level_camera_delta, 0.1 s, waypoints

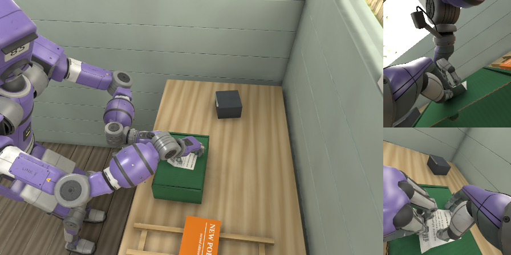R -28 879 658, -2 99 10, 75 -5 66, 56, tips 15 12 124, 21 82 125, 4 82 125, -12 83 122. L -92 866 660, 70 71 -10, -70 71 10, 0, tips 15 -39 124, 22 -48 125, 4 -52 124, -12 -49 120. Base. Camera 984, -1 74 68, 100 1 0

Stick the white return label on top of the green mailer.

R499501499500501501499t500500500i500500500m500499500r500498500 L501500500t502484494i498509496m500503498r500499501 B500500500
